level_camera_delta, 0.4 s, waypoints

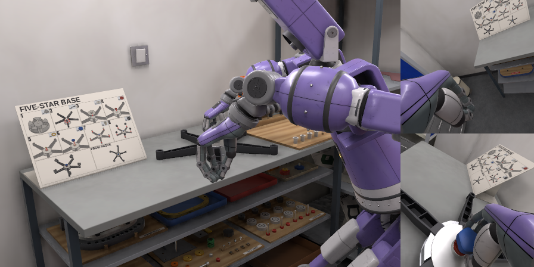R 40 516 1673, 0 100 -1, -98 0 -22, 21, tips 3 26 121, 28 66 124, 5 58 121, -10 43 56. L 25 360 881, 0 100 0, 95 0 -31, 0, tips 14 -41 123, 22 -50 125, 4 -50 125, -13 -51 122. Base. Camera 582, -1 29 96, 100 4 0

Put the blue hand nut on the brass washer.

R500486496501463499541t510486503i496521501m502531504r500498509 L500500499500500500500t501498499i500503499m500501499r500500500 B500500500
